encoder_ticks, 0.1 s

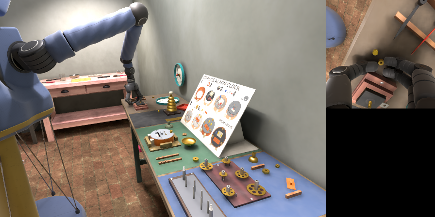R joints -56 133 29 112 -54 8 171, 674 -443 805, -3 -6 -100, 90 -44 0, 11, tips 0 -17 158, 15 16 160, -15 16 160. Torso joints 630. Base. Camera -760 -1134 1281, 90 29 -32, 29 -96 -6
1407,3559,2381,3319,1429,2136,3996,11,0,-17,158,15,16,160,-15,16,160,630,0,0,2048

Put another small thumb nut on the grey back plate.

1409,3560,2381,3320,1429,2137,3987,3,0,-13,158,15,12,160,-15,11,160,630,0,0,2048
